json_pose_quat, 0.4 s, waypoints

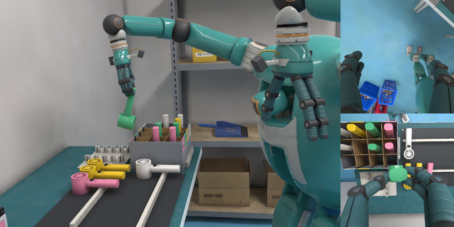R 504 -330 297, -16 11 -98, 46 89 2, 21, tips 0 -19 144, 12 21 146, -12 17 146. L 360 357 316, 0 0 -100, 0 -100 0, 126, tips 0 75 145, 12 -74 147, -12 -74 147. Base. Camera 785 900 497, -32 -92 -23, -94 34 -5
{"right": {"position": [0.504, -0.330, 0.297], "rotation": [0.091, -0.237, -0.967, -0.034], "gripper": 0.021, "thumb": [0.000, -0.019, 0.144], "index": [0.012, 0.021, 0.146], "middle": [-0.012, 0.017, 0.146]}, "left": {"position": [0.360, 0.357, 0.316], "rotation": [0.001, 1.000, 0.000, 0.000], "gripper": 0.126, "thumb": [0.000, 0.075, 0.145], "index": [0.012, -0.074, 0.147], "middle": [-0.012, -0.074, 0.147]}, "base": [0.000, 0.000, 0.000]}

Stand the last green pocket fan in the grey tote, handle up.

{"right": {"position": [0.452, -0.408, 0.301], "rotation": [0.236, -0.232, -0.941, -0.076], "gripper": 0.007, "thumb": [0.000, 0.009, 0.130], "index": [0.012, -0.005, 0.135], "middle": [-0.012, -0.005, 0.137]}, "left": {"position": [0.359, 0.357, 0.316]}}
